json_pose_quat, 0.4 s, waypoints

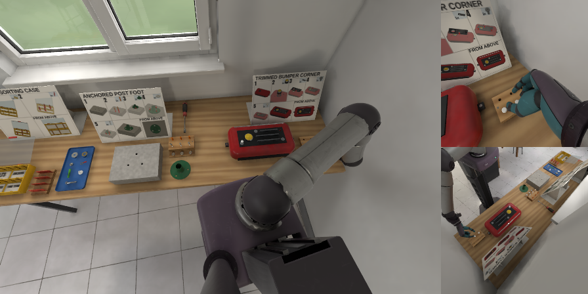R 329 -528 90, 53 34 -78, 53 -85 0, 14, tips 15 26 125, 15 67 126, 7 43 74, -10 40 66, -21 39 59. Base. Camera 2 132 956, 45 -13 -88, -28 -96 0
{"arm": {"position": [0.329, -0.528, 0.090], "rotation": [0.093, -0.905, -0.261, -0.321], "gripper": 0.014, "thumb": [0.015, 0.026, 0.125], "index": [0.015, 0.067, 0.126], "middle": [0.007, 0.043, 0.074], "ring": [-0.010, 0.040, 0.066], "little": [-0.021, 0.039, 0.059]}, "base": [0.000, 0.000, 0.000]}

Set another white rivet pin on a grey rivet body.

{"arm": {"position": [0.326, -0.543, 0.040], "rotation": [0.091, -0.906, -0.256, -0.324], "thumb": [0.015, 0.027, 0.125], "middle": [0.007, 0.044, 0.074]}, "base": [0.001, 0.000, 0.000]}
